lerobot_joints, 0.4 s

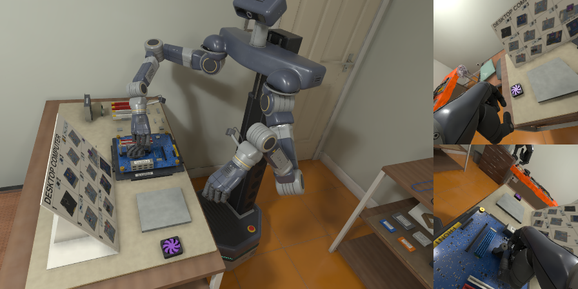R joints 50 86 -106 95 108 -44 -41, 462 -116 77, 0 -1 -100, 27 96 -1, 10, tips 17 30 107, 17 66 108, 7 44 74, -10 40 66, -21 39 59. L joints 72 45 -46 116 46 -102 5, 431 354 181, 0 -1 -100, -100 0 0, 4, tips 18 -33 107, 18 -61 108, 6 -43 74, -10 -40 66, -21 -39 59. Torso joints 538. Base. Camera 836 771 797, -54 -61 -58, -80 58 14
{"right_j1.pos": 50.2, "right_j2.pos": 86.0, "right_j3.pos": -105.8, "right_j4.pos": 95.1, "right_j5.pos": 108.3, "right_j6.pos": -43.7, "right_j7.pos": -40.9, "right_grip.pos": 10, "right_thumb_x.pos": 17.1, "right_thumb_y.pos": 29.7, "right_thumb_z.pos": 106.9, "right_index_x.pos": 17.3, "right_index_y.pos": 65.5, "right_index_z.pos": 108.4, "right_middle_x.pos": 6.6, "right_middle_y.pos": 43.6, "right_middle_z.pos": 74.0, "right_ring_x.pos": -9.8, "right_ring_y.pos": 39.8, "right_ring_z.pos": 65.7, "right_little_x.pos": -21.0, "right_little_y.pos": 39.4, "right_little_z.pos": 59.4, "left_j1.pos": 71.6, "left_j2.pos": 44.9, "left_j3.pos": -46.0, "left_j4.pos": 115.9, "left_j5.pos": 46.4, "left_j6.pos": -101.7, "left_j7.pos": 4.5, "left_grip.pos": 4, "left_thumb_x.pos": 17.8, "left_thumb_y.pos": -33.3, "left_thumb_z.pos": 106.8, "left_index_x.pos": 17.9, "left_index_y.pos": -61.0, "left_index_z.pos": 108.3, "left_middle_x.pos": 5.8, "left_middle_y.pos": -42.9, "left_middle_z.pos": 73.7, "left_ring_x.pos": -9.7, "left_ring_y.pos": -39.9, "left_ring_z.pos": 66.0, "left_little_x.pos": -21.0, "left_little_y.pos": -39.1, "left_little_z.pos": 59.2, "t1.pos": 538.3, "forward.pos": 0.0, "left.pos": 0.0, "turn_left.pos": 0.0}

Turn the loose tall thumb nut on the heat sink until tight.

{"right_j1.pos": 47.4, "right_j2.pos": 87.2, "right_j3.pos": -107.3, "right_j4.pos": 97.9, "right_j5.pos": 105.2, "right_j6.pos": -40.4, "right_j7.pos": -34.5, "right_grip.pos": 9, "right_thumb_x.pos": 17.1, "right_thumb_y.pos": 29.8, "right_thumb_z.pos": 106.9, "right_index_x.pos": 17.6, "right_index_y.pos": 63.9, "right_index_z.pos": 107.5, "right_middle_x.pos": 6.6, "right_middle_y.pos": 43.4, "right_middle_z.pos": 73.6, "right_ring_x.pos": -9.9, "right_ring_y.pos": 40.3, "right_ring_z.pos": 65.5, "right_little_x.pos": -20.7, "right_little_y.pos": 39.4, "right_little_z.pos": 59.5, "left_j1.pos": 71.9, "left_j2.pos": 44.7, "left_j3.pos": -46.0, "left_j4.pos": 116.2, "left_j5.pos": 46.4, "left_j6.pos": -101.8, "left_j7.pos": 4.4, "left_grip.pos": 4, "left_thumb_x.pos": 17.7, "left_thumb_y.pos": -33.4, "left_thumb_z.pos": 106.8, "left_index_x.pos": 17.9, "left_index_y.pos": -60.4, "left_index_z.pos": 108.2, "left_middle_x.pos": 5.7, "left_middle_y.pos": -43.1, "left_middle_z.pos": 74.1, "left_ring_x.pos": -9.8, "left_ring_y.pos": -40.0, "left_ring_z.pos": 65.6, "left_little_x.pos": -20.5, "left_little_y.pos": -39.5, "left_little_z.pos": 58.4, "t1.pos": 538.9, "forward.pos": 0.2, "left.pos": -0.3, "turn_left.pos": 0.0}
